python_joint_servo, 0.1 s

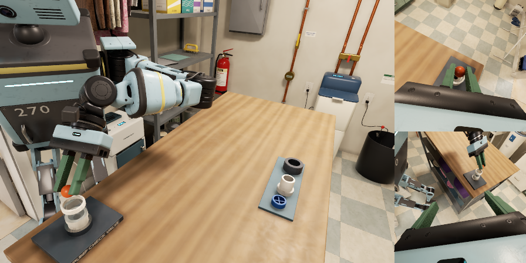R joints 85 61 -16 120 -58 90 -48, 401 -232 1111, 7 76 -64, 93 18 31, 110. L joints 114 38 -78 120 -120 67 46, 541 49 982, 55 -43 -72, -63 -78 0, 24. Torso joints 371. Base. Camera 971 118 1328, -78 40 -49, 43 90 5
right.servo_j([1.476, 1.068, -0.285, 2.087, -1.010, 1.566, -0.845])
right.gripper.move(0.110)
left.servo_j([1.997, 0.664, -1.370, 2.086, -2.103, 1.167, 0.806])
left.gripper.move(0.024)
torso.move(0.371)
base.move(0.000, 0.000, 0.000)

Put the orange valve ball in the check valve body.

right.servo_j([1.476, 1.067, -0.286, 2.088, -1.011, 1.566, -0.845])
left.servo_j([1.984, 0.671, -1.374, 2.091, -2.116, 1.159, 0.806])
left.gripper.move(0.000)
